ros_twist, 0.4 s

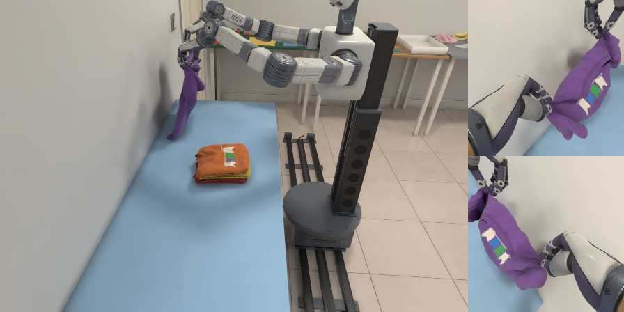R 743 -95 353, 17 15 -97, 81 54 22, 0, tips 16 45 121, 21 57 125, 4 54 123, -13 53 121, -27 54 109. L 715 151 351, 20 -10 -97, -92 33 -22, 0, tips 16 -41 123, 21 -55 125, 4 -55 125, -12 -51 122, -28 -53 109. Base. Camera 428 1546 816, 5 -83 -55, -100 -7 1

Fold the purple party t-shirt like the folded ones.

right_twist: {linear: {x: -0.080, y: -0.010, z: -0.074}, angular: {x: -0.16, y: 0.14, z: 0.06}}
right_gripper: {position: 0.000}
right_thumb: {thumb_x: 0.000, thumb_y: 0.000, thumb_z: 0.000}
right_index: {index_x: 0.000, index_y: 0.000, index_z: 0.000}
right_middle: {middle_x: 0.000, middle_y: 0.000, middle_z: 0.000}
right_ring: {ring_x: 0.000, ring_y: 0.000, ring_z: 0.000}
right_little: {little_x: 0.000, little_y: 0.000, little_z: 0.000}
left_twist: {linear: {x: -0.081, y: -0.011, z: -0.073}, angular: {x: 0.11, y: 0.18, z: -0.06}}
left_gripper: {position: 0.000}
left_thumb: {thumb_x: 0.000, thumb_y: 0.000, thumb_z: 0.000}
left_index: {index_x: 0.000, index_y: 0.000, index_z: 0.000}
left_middle: {middle_x: 0.000, middle_y: 0.000, middle_z: 0.000}
left_ring: {ring_x: 0.000, ring_y: 0.000, ring_z: 0.000}
left_little: {little_x: 0.000, little_y: 0.000, little_z: 0.000}
cmd_vel: {linear: {x: 0.000, y: 0.000}, angular: {z: 0.000}}
